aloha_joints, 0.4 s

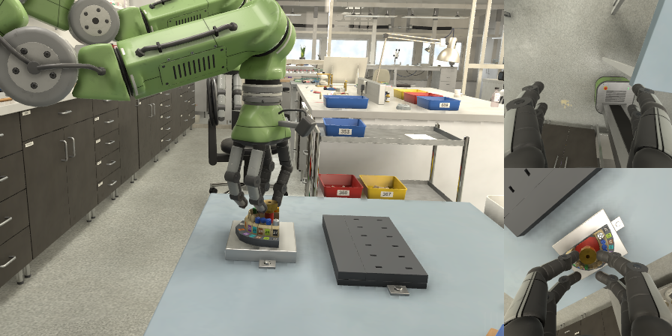R joints -13 -1 30 77 129 135 -87, 488 -104 74, 0 0 -100, -65 -76 0, 23, tips 19 -19 147, 18 20 147, -18 19 147, -18 -19 147. L joints 20 -23 79 52 52 -138 122, 453 333 157, 0 0 -100, 0 -100 0, 126, tips 18 74 147, 18 -74 147, -18 -74 147, -18 74 147. Torso joints 834. Base. Camera 413 -821 298, 8 97 -24, 100 -8 2
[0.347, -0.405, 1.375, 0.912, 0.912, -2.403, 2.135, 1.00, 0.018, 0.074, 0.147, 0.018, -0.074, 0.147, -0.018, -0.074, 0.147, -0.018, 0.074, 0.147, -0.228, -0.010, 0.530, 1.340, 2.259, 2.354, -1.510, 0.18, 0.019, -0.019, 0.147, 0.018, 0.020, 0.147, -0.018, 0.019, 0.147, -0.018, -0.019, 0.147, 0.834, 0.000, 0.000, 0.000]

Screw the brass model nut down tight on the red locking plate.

[0.347, -0.405, 1.375, 0.912, 0.912, -2.403, 2.135, 1.00, 0.018, 0.074, 0.147, 0.018, -0.074, 0.147, -0.018, -0.074, 0.147, -0.018, 0.074, 0.147, -0.228, -0.010, 0.530, 1.340, 2.260, 2.354, -1.509, 0.17, 0.019, -0.019, 0.146, 0.018, 0.019, 0.146, -0.018, 0.012, 0.147, -0.018, -0.012, 0.147, 0.834, 0.000, 0.000, 0.000]
